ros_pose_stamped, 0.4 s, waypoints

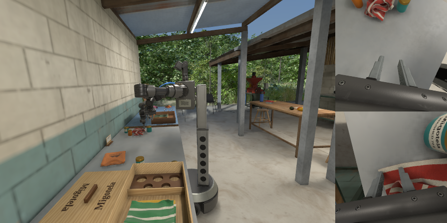R 613 -181 23, 0 0 -100, -38 92 0, 36. L 402 183 231, 18 -38 -91, -90 -43 0, 34. Base. Camera -95 1670 602, 20 -96 -19, -98 -19 -5
right_pose: {position: {x: 0.6129, y: -0.1813, z: 0.0230}, orientation: {x: 0.194, y: -0.981, z: 0.001, w: 0.003}}
right_gripper: {position: 0.0356}
left_pose: {position: {x: 0.4016, y: 0.1828, z: 0.2307}, orientation: {x: 0.827, y: -0.520, z: 0.182, w: 0.113}}
left_gripper: {position: 0.0336}
base: {forward: 0.0000, left: 0.0000, turn_left: 0.000}

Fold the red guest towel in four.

right_pose: {position: {x: 0.6133, y: -0.1815, z: 0.0134}, orientation: {x: 0.194, y: -0.981, z: 0.001, w: 0.002}}
left_pose: {position: {x: 0.4016, y: 0.1825, z: 0.2307}, orientation: {x: 0.827, y: -0.520, z: 0.182, w: 0.113}}
